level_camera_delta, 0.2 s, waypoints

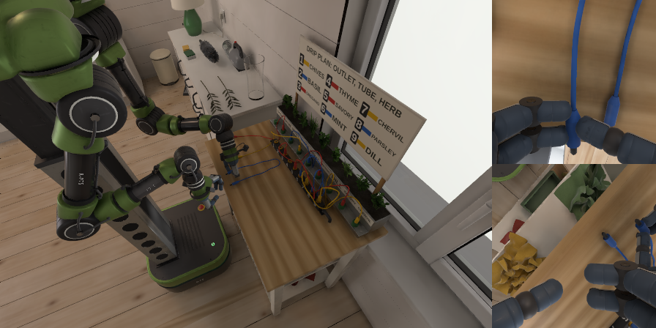R -175 767 500, 33 87 37, 21 -45 87, 18, tips 0 -18 129, 12 17 130, -12 17 130. L -134 816 636, -6 100 -3, 43 0 -90, 3, tips 0 10 126, 12 -11 129, -12 -11 130. Base. Camera 1608, -7 77 64, 100 9 0

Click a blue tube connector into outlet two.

R500500499500500500499t500500500i500500500m500500500 L500480500500506492497t500486490i500512493m500513492 B500501500
